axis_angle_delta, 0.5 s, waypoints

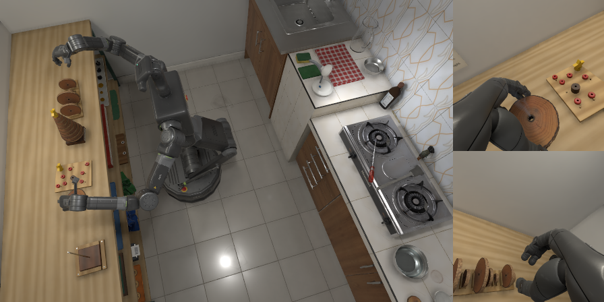R 520 -358 398, 24 -11 -97, 88 -41 26, 28, tips 15 25 124, 24 68 125, 6 68 125, -10 40 66, -22 39 60. L 581 348 196, -7 -36 -93, -99 17 1, 89, tips 14 5 124, 24 -98 125, 6 -99 125, -10 -43 56, -22 -42 51. Base. Camera -44 955 1642, -12 -41 -90, -96 26 1

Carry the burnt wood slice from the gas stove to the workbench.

right position: 0.0 0.0 0.0; gripper: 2.8; thumb: 0.0 0.0 0.0; index: 0.0 0.0 0.0; middle: 0.0 0.0 -0.1; ring: 0.0 0.0 0.1; little: 0.0 0.0 0.0
left position: 0.0 0.1 -11.9; rotation: 0.43 -0.45 0.78 0.3; gripper: 7.4; thumb: 0.1 -1.5 0.2; index: -0.1 1.0 0.1; middle: 0.0 0.5 0.0; ring: 0.0 0.0 0.0; little: 0.1 0.1 0.1
base: 0.0 0.0 0.0
